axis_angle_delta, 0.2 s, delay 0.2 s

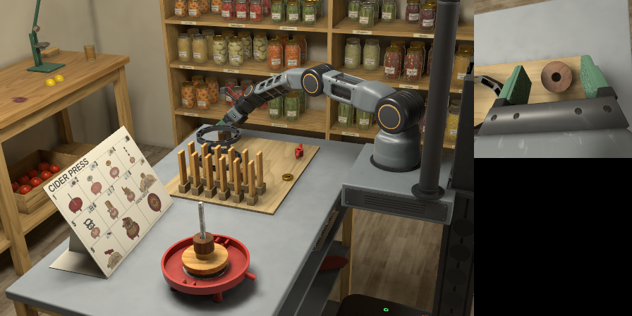R 773 -231 80, 72 6 -69, 7 -100 0, 74. Base. Camera -196 1665 971, 39 -81 -44, -91 -41 -5

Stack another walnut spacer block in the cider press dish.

position: -0.1 0.0 -3.5; rotation: -0.47 0.88 -0.05 0.4
